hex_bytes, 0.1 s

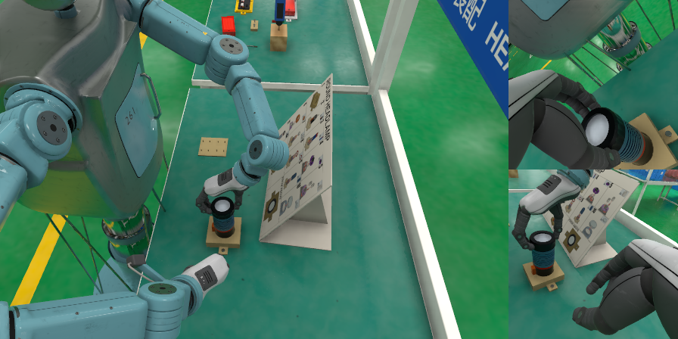R -97 722 367, -25 88 41, 85 0 53, 12, tips 16 28 124, 15 66 125, 6 43 74. L -68 773 570, 1 100 0, 100 -1 8, 51, tips 16 -13 125, 24 -80 126, 6 -79 125. Base. Camera 904, 1 75 67, 100 -1 0

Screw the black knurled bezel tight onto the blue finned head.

800800800800800800E0F8008008008008008008008008008067FF8017FB7FA9409F0800800800800800800800800800800800800
